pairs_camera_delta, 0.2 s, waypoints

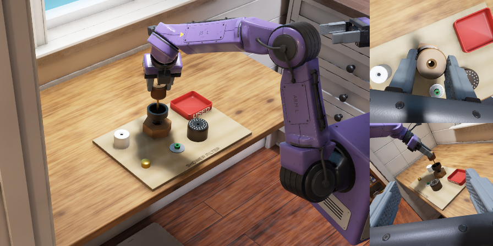R 402 -248 1707, -99 13 -8, -12 -37 92, 94. L -71 -105 1673, -13 45 88, 98 -7 18, 41. Base. Camera 1095, 5 -80 -60

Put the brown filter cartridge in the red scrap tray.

R: position x=+0 y=+0 z=+0 | L: position x=+23 y=-44 z=-2 rotation rx=+0.0 ry=+0.1 rz=-0.1 grip=-9 | base forward=+0 left=+0 turn_left=+0.0
